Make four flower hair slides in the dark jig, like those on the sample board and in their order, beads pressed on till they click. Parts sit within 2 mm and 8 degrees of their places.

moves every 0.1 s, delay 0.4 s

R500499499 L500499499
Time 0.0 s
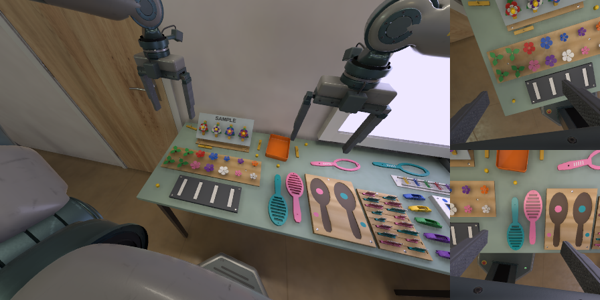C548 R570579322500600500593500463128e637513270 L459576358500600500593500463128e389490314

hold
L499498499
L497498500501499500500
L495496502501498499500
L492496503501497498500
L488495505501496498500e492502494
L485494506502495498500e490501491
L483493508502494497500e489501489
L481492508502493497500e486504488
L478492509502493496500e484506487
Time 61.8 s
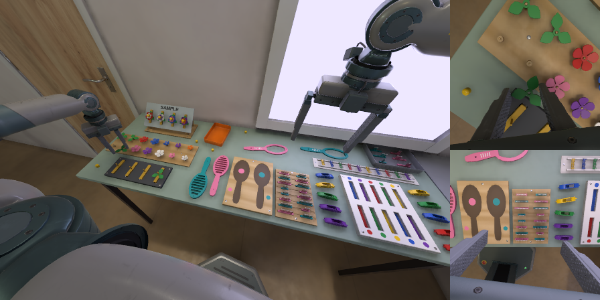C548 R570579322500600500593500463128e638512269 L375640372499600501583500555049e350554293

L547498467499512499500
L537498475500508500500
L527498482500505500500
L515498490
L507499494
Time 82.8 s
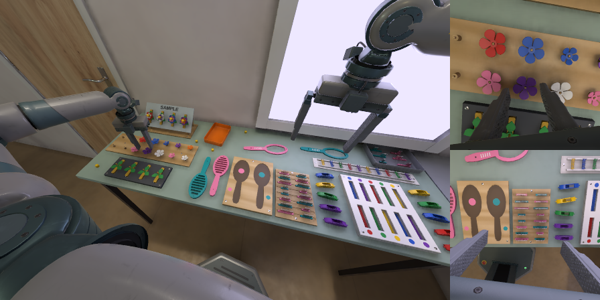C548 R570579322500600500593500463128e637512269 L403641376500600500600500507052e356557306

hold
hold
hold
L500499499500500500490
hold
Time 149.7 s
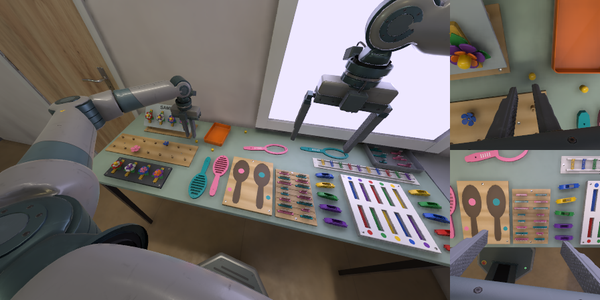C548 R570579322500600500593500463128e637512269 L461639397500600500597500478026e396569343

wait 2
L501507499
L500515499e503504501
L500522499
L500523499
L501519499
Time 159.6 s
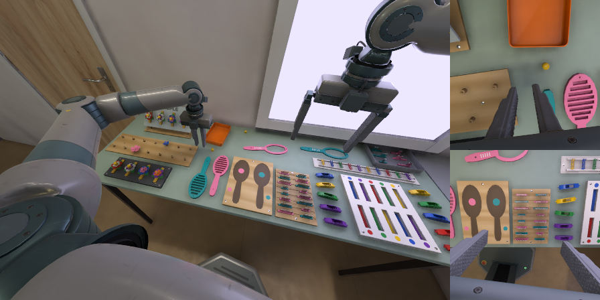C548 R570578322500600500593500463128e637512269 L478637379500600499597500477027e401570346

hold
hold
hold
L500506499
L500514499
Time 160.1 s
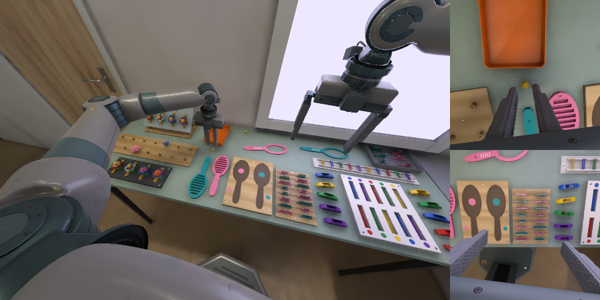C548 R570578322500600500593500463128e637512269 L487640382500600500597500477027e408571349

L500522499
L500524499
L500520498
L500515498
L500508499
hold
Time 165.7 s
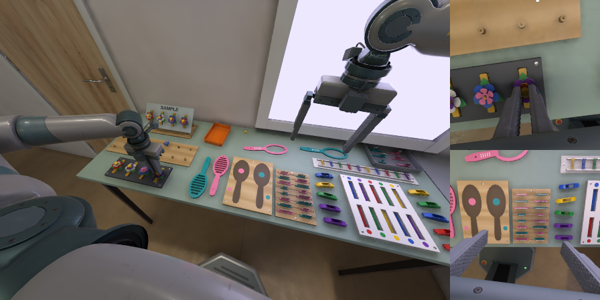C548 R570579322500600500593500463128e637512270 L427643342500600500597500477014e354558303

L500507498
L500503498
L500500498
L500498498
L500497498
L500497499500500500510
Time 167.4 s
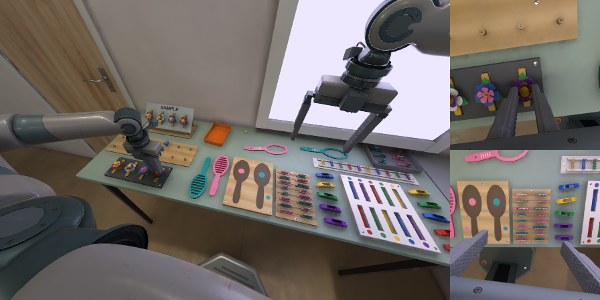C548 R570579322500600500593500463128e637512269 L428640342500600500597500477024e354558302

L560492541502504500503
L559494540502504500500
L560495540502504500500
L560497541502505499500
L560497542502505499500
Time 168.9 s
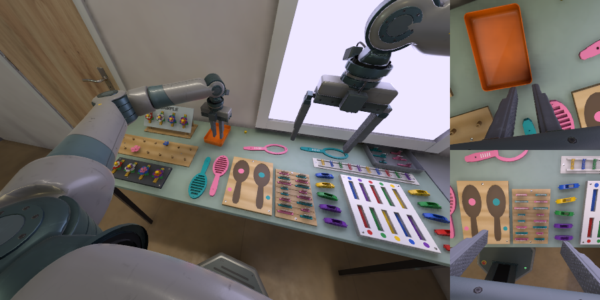C548 R570579322500600500593500463128e637512269 L499633392502600505591500459027e420569354

L553512537503504500500
L547512533
L536509526
L524507519502501499500
L512503511
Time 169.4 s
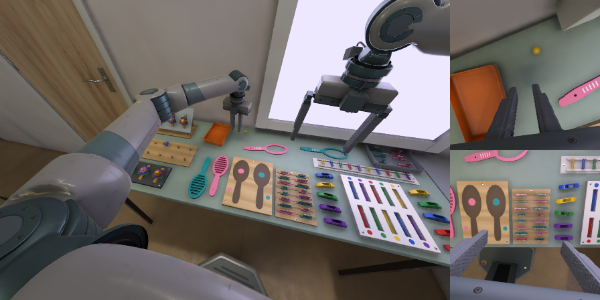C548 R570579321500600500593500463128e637512269 L523637409504600506589499454027e450570357

L504501505
hold
hold
hold
hold
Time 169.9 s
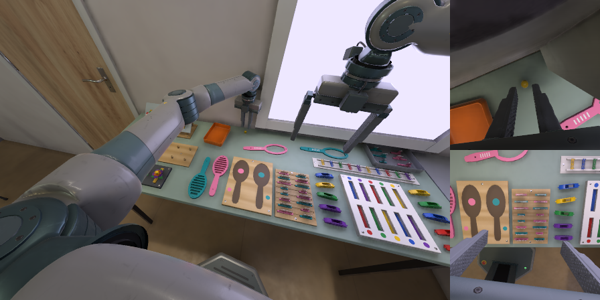C548 R570579321500600500593500463128e636512269 L534640417504600507588500452027e467570356

hold
hold
L498499499
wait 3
L500506499e507500499
L500514499
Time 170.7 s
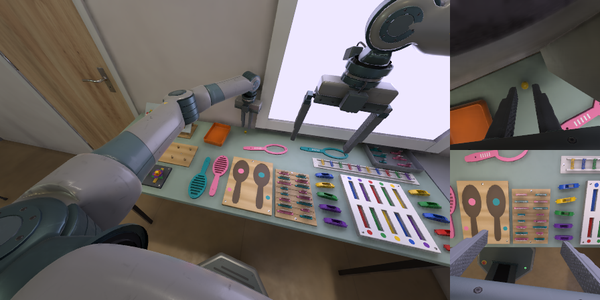C548 R570579321500600500593500463128e637512269 L534640417504600508588500452027e466570356

L501521500
L501523500
L500520500
L500515500
L499508499
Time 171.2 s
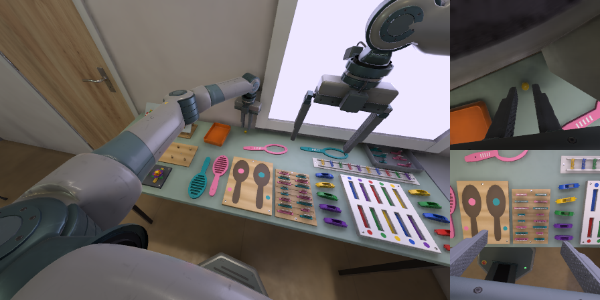C548 R570579321500600500593500463128e637512269 L534644417504600508588500452027e467571355

hold
hold
L500499499
L500499499500500500473
hold
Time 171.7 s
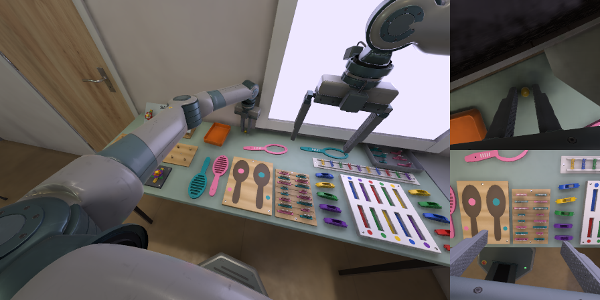C548 R570578321500600500593500463128e636512269 L534650418504600508588500452027e469574354

hold
hold
L499497498
L499491498
L497483497
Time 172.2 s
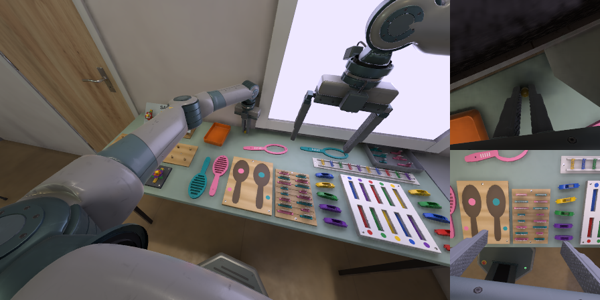C548 R570578321500600500593500463128e636512269 L534650418504600508588500452014e469574354

L488472491
L477465485
L462466477
L451472471e434491505
L444480467e429493501
L441485465
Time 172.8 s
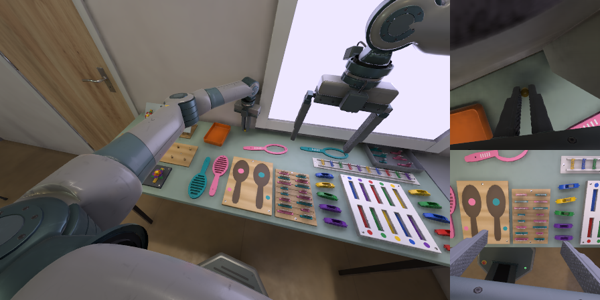C548 R570579321500600500593500463128e636512269 L531643416504600508588500452014e462571356

L440489465
L439492464
L439494464
L439495464
L439497464
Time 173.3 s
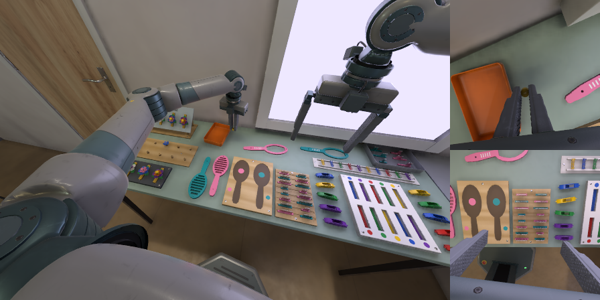C548 R570579321500600500593500463128e637512269 L510634404505600509588500452014e433568356

L439498465
L440499465e442495473
L440500465
L440499464
L440499464
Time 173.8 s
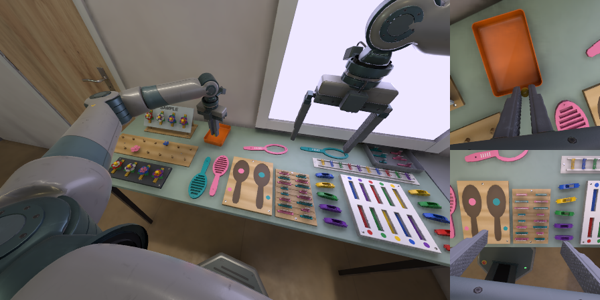C548 R570579322500600500593500463128e637512269 L486632390505600508588500452014e405568348

L440499464
L440500465
L441501465
L441502465
L441503465
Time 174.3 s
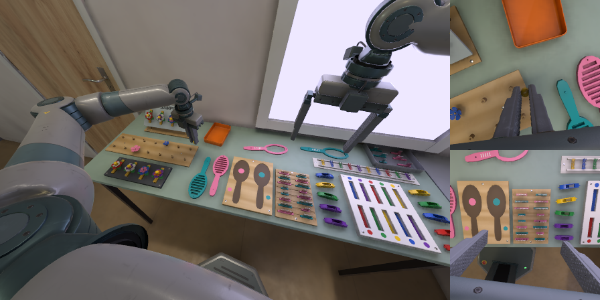C548 R570578322500600500593500463128e637512269 L463632378505600508588500452014e386566337

L441504465
L441505465
L443506466
L448506468
L454506472
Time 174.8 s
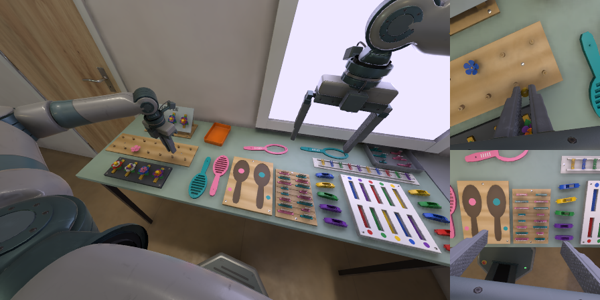C548 R570578322500600500593500463128e637512269 L438634364504600508588500452014e364562317

L465504478
L475502485
L486501491
hold
hold
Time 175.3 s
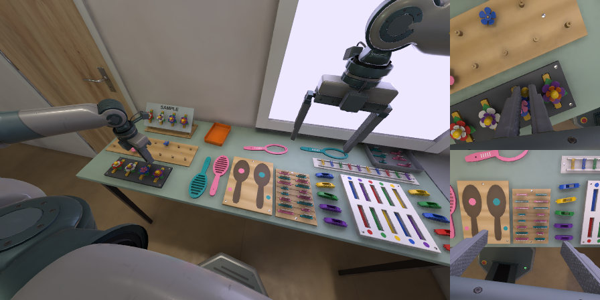C548 R570578322500600500593500463128e637512270 L415637351505600508588500452014e349552291

hold
hold
hold
hold
hold
hold
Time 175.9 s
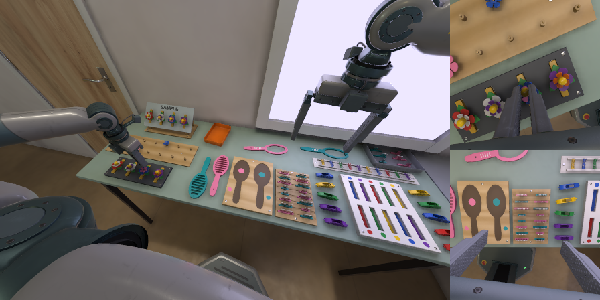C548 R570579322500600500593500463128e637512269 L411637349504600507588500452014e348550287

L502498499
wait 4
L498503493
L495507488
L495509488
L497509492
L499508497
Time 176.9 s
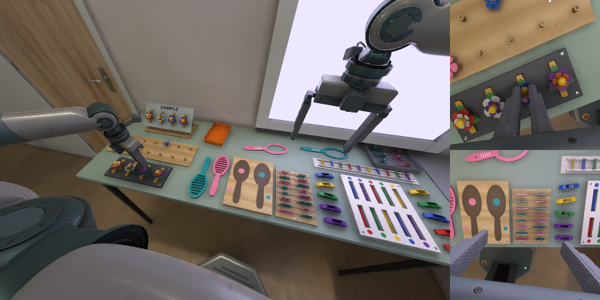C548 R570579322500600500593500463128e637512269 L412637348504600508588500452014e348550287

L500507499
hold
hold
hold
hold
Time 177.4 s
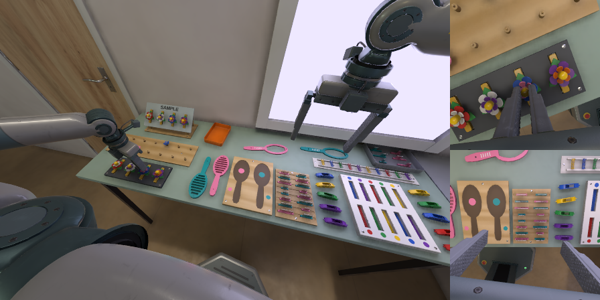C548 R570578322500600500593500463128e637512270 L410641346504600508588500452014e347550286

L500502499
L500505499
L501507499
L501509499
L501511499
L500513499
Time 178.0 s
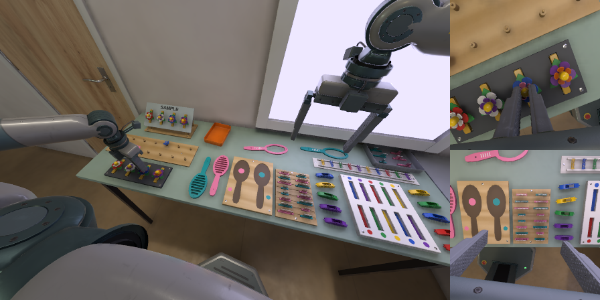C548 R570579322500600500593500463128e637512270 L410642346504600507588500452014e347550286

hold
L500513498
hold
hold
L500507498
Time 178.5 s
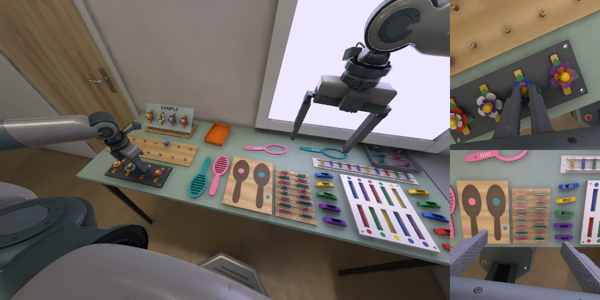C548 R570579322500600500593500463128e637513271 L410643347504600508588500452014e347550287

L500504498
L500500498
L500498498
hold
L500498498500500500510
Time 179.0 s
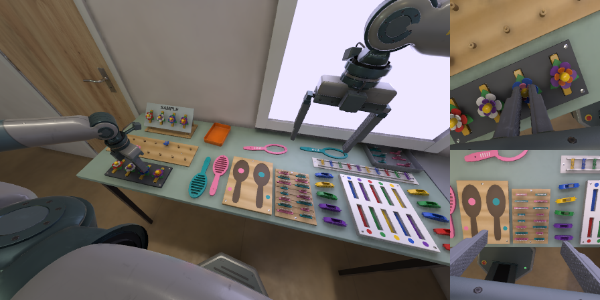C548 R570579322500600500593500463128e637512270 L410643347504600508588500452014e347550287

hold
L501498499
hold
L501497500
L500491499e499504499
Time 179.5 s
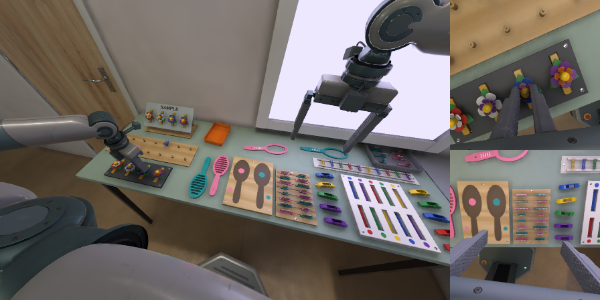C548 R570578322500600500593500463128e637512270 L410643346504600508588500452024e347550286

L499481498
L494465496
L490451496
L485440496
L483435496
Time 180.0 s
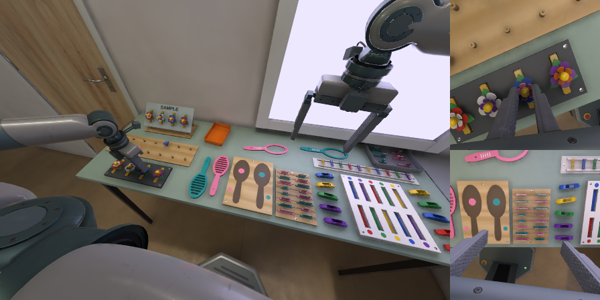C548 R570579322500600500593500463128e637512269 L410641346504600508588500452024e347550285

L482437496
L483443497
L487456497
L491469498e499502497
L495482498
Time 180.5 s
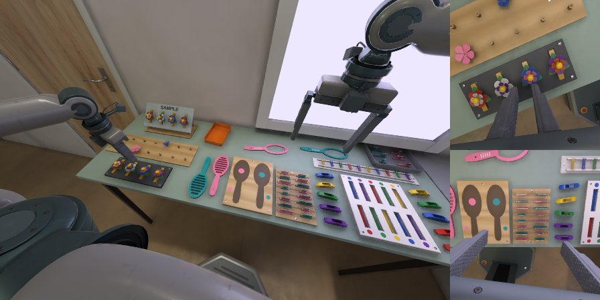C548 R570579322500600500593500463128e637512270 L404618345505600508588500452024e345546276

hold
hold
hold
L501499499
hold
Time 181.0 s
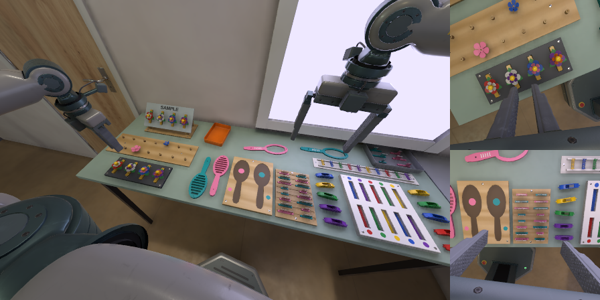C548 R570579322500600500593500463128e637512270 L400606344505600508588500452024e344546273

hold
hold
hold
hold
hold
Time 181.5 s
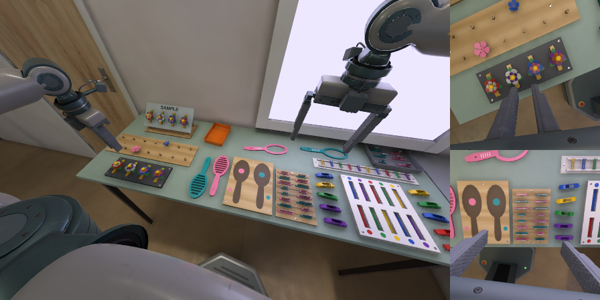C548 R570579322500600500593500463128e637512270 L400606344504600508588500452024e344546273

hold
hold
hold
hold
hold
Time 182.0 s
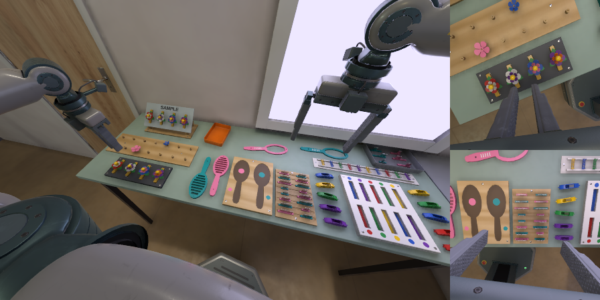C548 R570579322500600500593500463128e637512270 L400606344504600508588500452024e344546273

done
